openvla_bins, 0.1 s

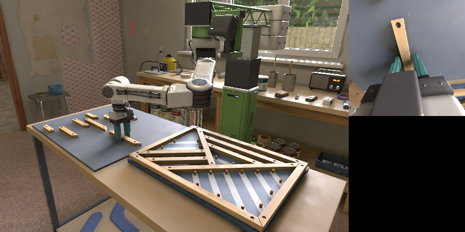R -226 89 1036, 0 94 35, 67 -25 69, 36. Base. Camera 468, 0 -94 -35

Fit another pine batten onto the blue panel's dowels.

128 128 128 128 128 128 0 128 128 128
